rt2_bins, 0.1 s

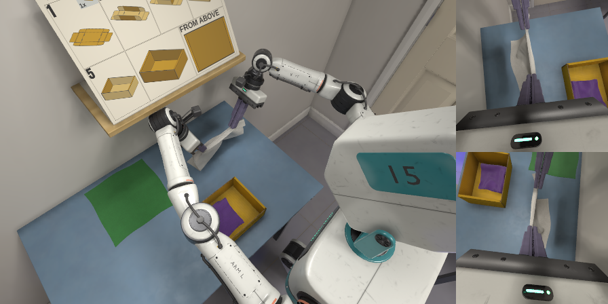R 597 -165 165, 4 43 -90, 99 -10 0, 2. L 614 -18 149, -6 -43 -90, -99 11 2, 2. Base. Camera 184 331 969, 36 -41 -84, -73 -68 2

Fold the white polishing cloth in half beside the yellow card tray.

0 128 128 128 128 128 128 255 128 128 128 128 128 128 255 128 128 128
